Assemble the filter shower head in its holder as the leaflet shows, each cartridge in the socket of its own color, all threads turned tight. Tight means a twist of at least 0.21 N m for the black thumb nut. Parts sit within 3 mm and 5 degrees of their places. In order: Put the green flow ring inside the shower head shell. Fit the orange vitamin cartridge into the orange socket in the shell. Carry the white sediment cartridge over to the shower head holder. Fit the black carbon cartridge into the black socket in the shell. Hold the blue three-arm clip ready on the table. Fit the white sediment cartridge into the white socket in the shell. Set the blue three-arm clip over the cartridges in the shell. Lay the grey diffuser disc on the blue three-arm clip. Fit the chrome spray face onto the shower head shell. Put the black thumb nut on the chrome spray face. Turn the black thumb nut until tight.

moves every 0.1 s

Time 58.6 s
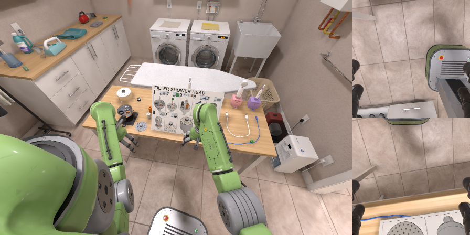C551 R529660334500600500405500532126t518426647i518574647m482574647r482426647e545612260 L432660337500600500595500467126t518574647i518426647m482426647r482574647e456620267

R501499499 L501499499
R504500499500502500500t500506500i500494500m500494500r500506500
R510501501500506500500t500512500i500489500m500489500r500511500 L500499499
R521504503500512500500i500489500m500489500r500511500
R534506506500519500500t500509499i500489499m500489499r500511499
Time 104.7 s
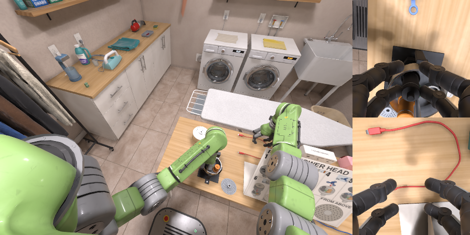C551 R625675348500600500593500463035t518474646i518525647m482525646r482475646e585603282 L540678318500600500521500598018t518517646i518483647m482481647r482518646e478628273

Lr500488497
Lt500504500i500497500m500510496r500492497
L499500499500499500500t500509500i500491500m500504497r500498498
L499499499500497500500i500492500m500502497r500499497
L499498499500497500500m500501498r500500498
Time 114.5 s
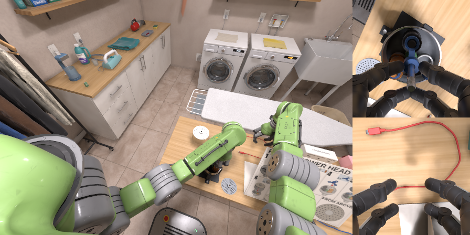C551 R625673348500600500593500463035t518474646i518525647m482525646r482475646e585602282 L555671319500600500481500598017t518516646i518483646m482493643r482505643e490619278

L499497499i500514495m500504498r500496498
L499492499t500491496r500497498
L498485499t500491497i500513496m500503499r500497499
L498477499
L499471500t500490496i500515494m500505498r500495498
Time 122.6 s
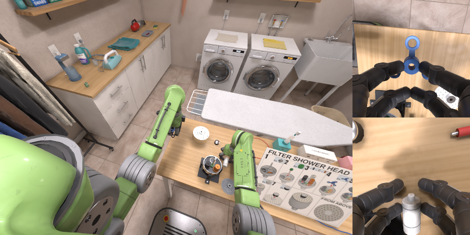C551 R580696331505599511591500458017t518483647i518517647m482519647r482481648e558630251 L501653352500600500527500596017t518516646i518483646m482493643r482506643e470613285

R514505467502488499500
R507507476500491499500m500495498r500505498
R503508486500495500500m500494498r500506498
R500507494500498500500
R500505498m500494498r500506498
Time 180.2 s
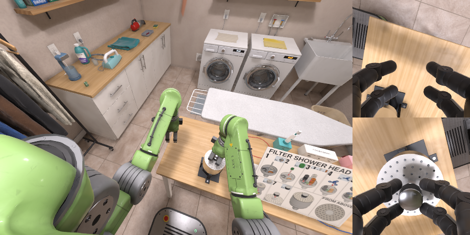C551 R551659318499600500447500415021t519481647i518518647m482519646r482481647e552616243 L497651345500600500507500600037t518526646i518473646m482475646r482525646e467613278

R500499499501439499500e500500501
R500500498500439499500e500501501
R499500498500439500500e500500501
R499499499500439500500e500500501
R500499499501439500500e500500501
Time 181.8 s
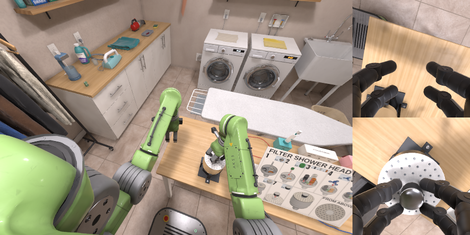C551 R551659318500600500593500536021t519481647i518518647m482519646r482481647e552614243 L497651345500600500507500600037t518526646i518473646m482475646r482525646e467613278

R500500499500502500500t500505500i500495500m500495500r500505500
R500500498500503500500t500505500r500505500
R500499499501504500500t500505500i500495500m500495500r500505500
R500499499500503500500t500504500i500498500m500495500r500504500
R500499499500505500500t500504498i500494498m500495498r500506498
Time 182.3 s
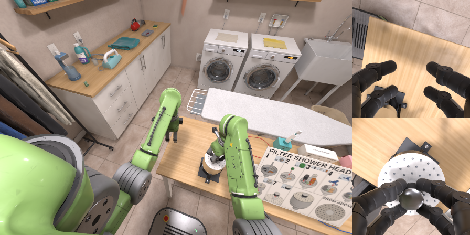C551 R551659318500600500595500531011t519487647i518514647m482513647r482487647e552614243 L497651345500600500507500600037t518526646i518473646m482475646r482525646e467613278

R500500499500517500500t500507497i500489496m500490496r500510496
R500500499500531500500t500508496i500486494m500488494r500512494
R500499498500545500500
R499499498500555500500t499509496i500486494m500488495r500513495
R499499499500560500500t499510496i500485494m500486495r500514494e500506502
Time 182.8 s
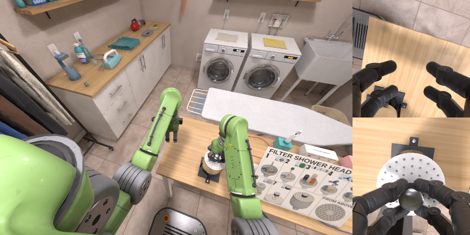C551 R551659318500600500595500469005t519489646i518511646m482510645r482490645e552618243 L497651345500600500507500600037t518526646i518473646m482475646r482525646e467613278

R500499499500561500500t499511495i500483492m500485493r500516493e500501501
R500499498500561500500t500512495i500483492m500484493r500516492e500499501
R499499499500561500500i500483492r500517492
R499499499500561500500e500502502
R500499499500561500500e500498500
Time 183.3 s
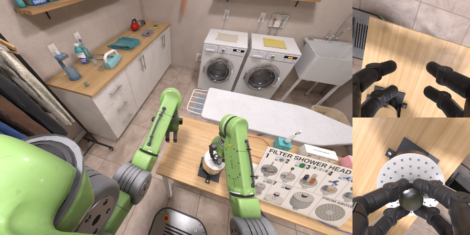C551 R551659318500600500514500401004t519491646i518510646m482509645r482491645e552619244 L497651345500600500507500600037t518526646i518473646m482475646r482525646e467613278

R500499498500561500500e500498500
R500499499500561500500t499510495m500486493r500515493e500499501
R500499499500561500500i500484493m500486494e500499501
R500499499500561500500e500499501
R500499499500561500500e500500502
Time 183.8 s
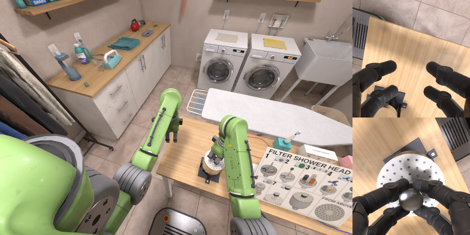C551 R551660318500600500417500444004t519491645i518510646m482509645r482491645e552619244 L497652345500600500507500600037t518526646i518473646m482475646r482525646e467613278

R500499498500561500500e500500502
R500499498500561500500t499510496i500485493r500514494e500500502
R499499499500561500500e500500501
R499499499500561500500e500500501
R500499498500561500500t499510496m500487495e500499501
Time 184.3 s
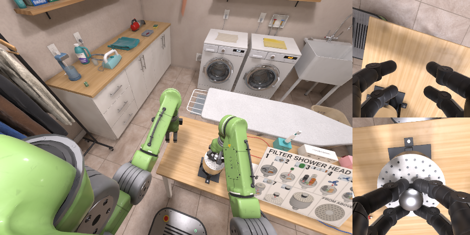C551 R551660318500600500413500549004t519490646i518510646m482509645r482491646e552619244 L497651345500600500507500600037t518526646i518473646m482475646r482525646e467613278

R500499498500560501500t499509496i500486494m500488495r500513494e500499501
R500499499500560501500t499508496i500487494m500488495r500512495e500500501
R500499499500561500500i500488495m500489495r500511495e500500501
R500499499500561500500t499507497i500489495m500490496r500510496e500500501
R499499498500561500500e500501500
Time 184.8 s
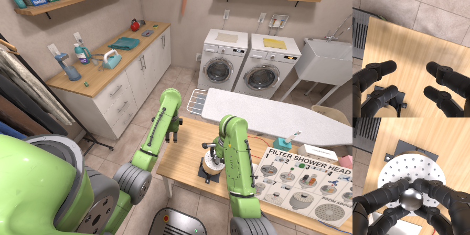C551 R551660318500600500505500600005t519490646i518510646m482510646r482491646e552619244 L497651345500600500507500600037t518526646i518473646m482475646r482525646e467613278

R499499498500560500500t499508497i500488495
R500499499500552500500
R500499499500540500500
R500499499500523500500
Rt499505498i500491497m500493497r500507497
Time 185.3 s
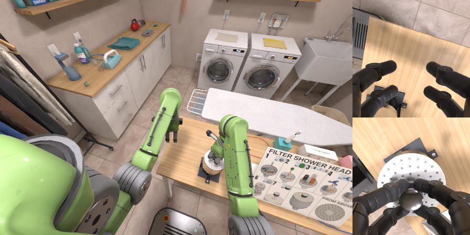C551 R551660318500600500576500565005t519490646i518511646m482510646r482490646e552622245 L497651345500600500507500600037t518526646i518473646m482475646r482525646e467613278

Rt499504498i500494498m500495498r500505498
hold
Rt500503499i500495498m500496499r500504499
R499499499500499500500t500501499i500498499m500498499r500501499
R499499498500498500500t500499500i500501500m500501500r500500499
R500500498500497500500i500501500r500499500
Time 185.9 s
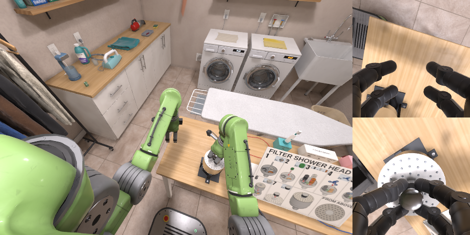C551 R551659318500600500576500566008t519489646i518512647m482511646r482489646e552622245 L497651345500600500507500600037t518526646i518473646m482475646r482525646e467613278

R500500499500494500500t500498500i500501500m500502500r500498500
R500499499500482500500t500497500i500502500m500503500r500498500
R499499499501468500500t500493500i500505500m500507500r500494500e500493498
R500500499501454500500t499492500i500506499m500508500r500493500
R500500498500445500500t499494500m500508500
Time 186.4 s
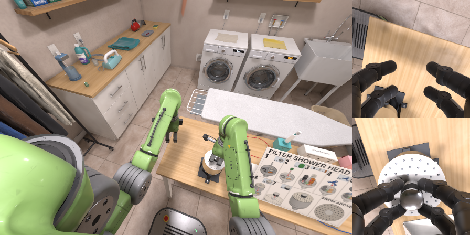C551 R551660318500600500549500587016t519484646i518516647m482515646r482485646e552621244 L497652345500600500507500600037t518526646i518473646m482475646r482525646e467614278

R500500499500440500500t500498500i500502500m500503500r500497500
R500499499500439500500t500501500
R500499499500439500500m500499500
R500499499500440500500e500498500
R500499499501440500500
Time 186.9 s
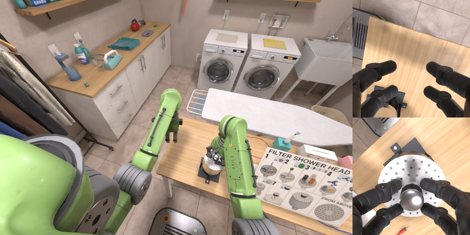C550 R551660318500600500436500577022t518481646i518519647m482520646r482481646e552616243 L497652345500600500507500600037t518526646i518473646m482475646r482525646e467614278

R500499499501439500500e500501501
R500499499500439500500e500501501
R500500499500440500500e500501502
R500500499500440500500e500500501
R499500499500439500500e500499501
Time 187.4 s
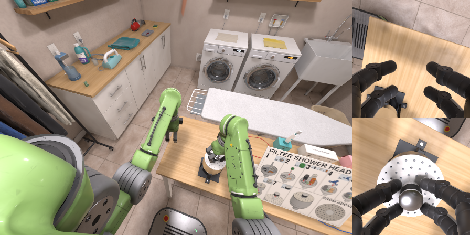C551 R551659318499600500403499477022t518481646i518519647m482520646r482481646e552615243 L497651345500600500507500600037t518526646i518473646m482475646r482525646e467613278

R499499499501439499500e500499501
R500499499501439500500e500501500
R500500498500439500500e500502501
R500499499500439500500e500500501
R500499499500439500500e500499500
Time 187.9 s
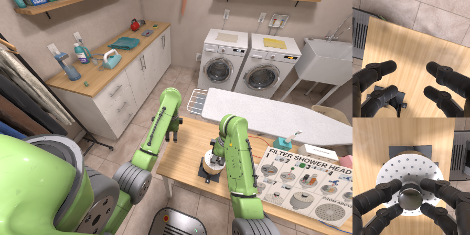C551 R551659318500600500478500402022t518481646i518519647m482520646r482481646e552615243 L497651345500600500507500600037t518526646i518473646m482475646r482525646e467613278

R500499499501440500500e500499500
R500500499501440500500e500500500
R500500499500439500500e500501501
R500500499500439500500e500501501
R500499499501439500500e500500500
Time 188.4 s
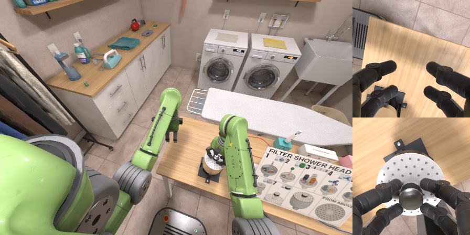C551 R551659318500600500578500437022t518481646i518519647m482520646r482481646e552615243 L497651345500600500507500600037t518526646i518473646m482475646r482525646e467613278

R500499498501439500500e500499499
R500499498500441500500e500498500
R499500499500449500500e500499501
R499499499500459500500
R500500499500476500500
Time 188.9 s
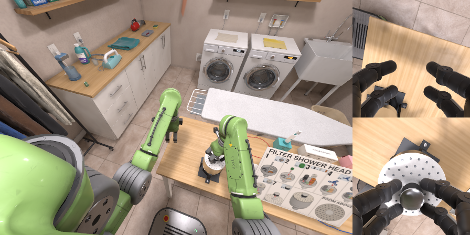C550 R551660318500600500597500522022t518481646i518519647m482520646r482481646e552615243 L497651345500600500507500600037t518526646i518473646m482475646r482525646e467613278

hold
hold
R500499499
Rt500502500i500497500m500499500r500502500
R500499499500501500500t500504500i500495500m500493500r500504500
R500499499500502500500i500495500m500491500
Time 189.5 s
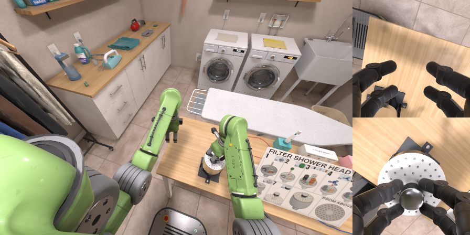C551 R551660318500600500594500535017t518484646i518516647m482517646r482483646e552614243 L497651345500600500507500600037t518526646i518473646m482475646r482525646e467613278

R500499499500503500500t500504501i500495500m500496501r500504501
R500500499501503500500t500504500i500495500m500496500r500504500
R499500499501503500500t500505500m500497500r500504500
R499500498500505500500t500503498i500496498m500495498r500503498
R500500498500517500500t500506497i500490495m500490496r500509496
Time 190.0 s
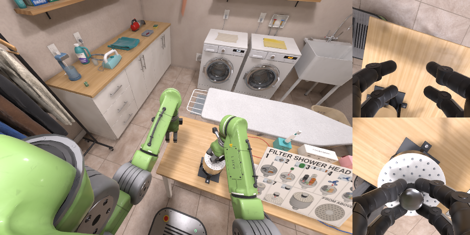C551 R551660318500600500596500527009t518488646i518512647m482512646r482488646e552615243 L497651345500600500507500600037t518526646i518473646m482475646r482525646e467613278

R500500499500531500500t500508496i500486494m500486494r500512495
R500499499500546500500
R499499499500555500500t500508497i500488495m500487495r500512495
R499499499500560500500t500509496i500487494m500486494r500514494
R500498499500560500500t500511495i500485493m500484493r500516493e500503503
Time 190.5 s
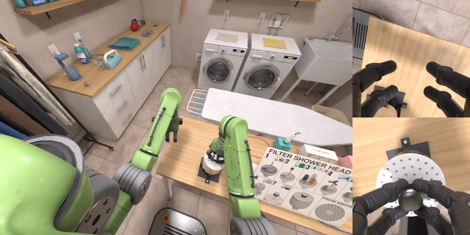C551 R551660318500600500580500439004t519490645i518509645m482509646r482489645e552620244 L497651345500600500507500600037t518526646i518473646m482475646r482525646e467613278

R500499499500561500500i500484492m500484492r500516492e500498502
R499499499500561500500t499511495i500483492m500483492r500517492e500497501
R499498499500561500500e500499501
R500498499500561500500e500499502
R500498499500561500500e500499502
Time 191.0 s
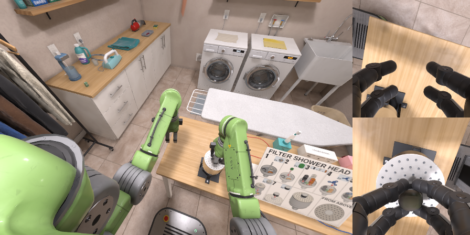C551 R551661318500600500481500402003t519490645i518509645m482509645r482490645e552620244 L497652345500600500507500600037t518526646i518473646m482475646r482525646e467614278

R500498499500561500500e500500502
R500498499500561500500e500500502
R500498499500561500500e500499501
R500499499500561500500e500498501
R500499499500560500500e500499501
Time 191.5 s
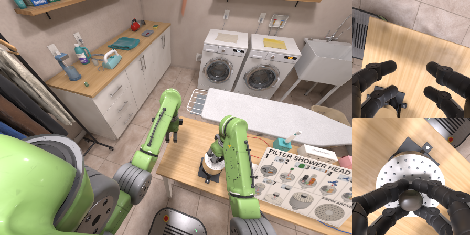C551 R551661318500600500404500474003t519490645i518509645m482509645r482490645e552620244 L497652345500600500507500600037t518526646i518473646m482475646r482525646e467614278

R500498498500561500500e500499502
R500498498500561500500e500500502
R500499499500561500500e500500502
R500499499500561500500e500500502
R500498498500561500500e500499501
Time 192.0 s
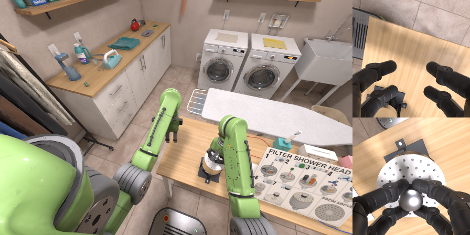C551 R551660318500600500434500575003t519490645i518509645m482509645r482490645e552620244 L497652345500600500507500600037t518526646i518473646m482475646r482525646e467613278

R500498498500561500500e500499501
R500499499500561500500e500499501
R499499499500561500500e500500501
R499499498500561500500e500500500
R500498498500559500500
